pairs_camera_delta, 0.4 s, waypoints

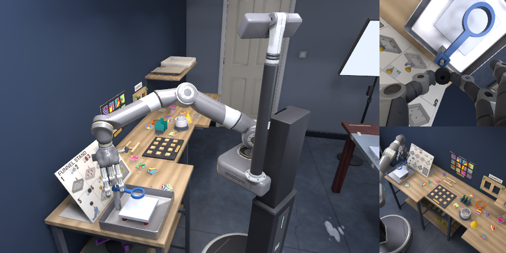R -376 250 1213, -1 90 43, 45 39 -80, 23, tips 0 -24 175, 30 94 176, 0 22 177, -30 97 176. Base. Camera 951, 1 -90 -43

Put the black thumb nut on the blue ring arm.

position x=+10 y=+1 z=+7 rotation rx=-0.1 ry=+0.1 rz=+0.2 grip=-15 thumb thumb_x=+0 thumb_y=+24 thumb_z=-10 index index_x=+0 index_y=+0 index_z=+0 middle middle_x=+0 middle_y=-36 middle_z=-17 ring ring_x=+0 ring_y=+0 ring_z=+0 | base forward=+0 left=+0 turn_left=+0.1
